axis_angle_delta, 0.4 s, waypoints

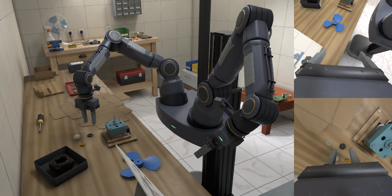R 537 -146 79, 0 0 -100, -67 75 0, 40. L 262 431 176, 23 -60 -76, -94 -35 0, 110. Base. Camera 713 983 640, -37 -85 -38, -91 42 -5

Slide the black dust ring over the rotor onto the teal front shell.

right position: 1.2 0.6 -4.1; rotation: 0.29 -0.96 -0.06 0.5
left position: 0.0 0.0 0.0; rotation: -0.96 0.09 -0.25 0.1
base: 0.0 0.0 0.0
